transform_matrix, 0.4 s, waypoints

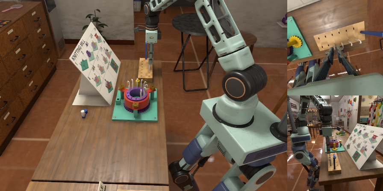R 166 -550 962, 0 1 -100, -33 -94 -1, 14. Base. Camera 532 463 1573, -24 -74 -63, -95 30 0
matrix: 0.943 -0.334 0.001 0.166 -0.334 -0.943 0.008 -0.550 -0.002 -0.008 -1.000 0.962; gripper: 0.014
base: 0.000 0.000 0.000

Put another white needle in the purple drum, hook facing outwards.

matrix: 0.943 -0.334 -0.002 0.167 -0.334 -0.943 0.000 -0.550 -0.002 0.001 -1.000 0.941; gripper: 0.000
